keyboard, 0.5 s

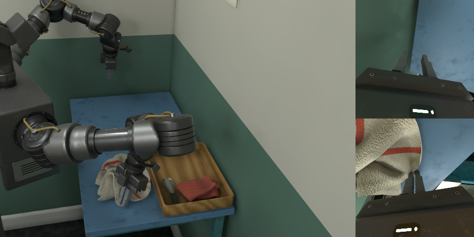R -126 953 1041, -24 96 -17, 71 6 -71, 5. L -270 823 1759, -8 95 30, 17 31 -93, 36. Base. Camera 969, 3 51 86, 100 -6 0

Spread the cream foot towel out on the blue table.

R> a1 r5 w2 x5 L> d3 s9
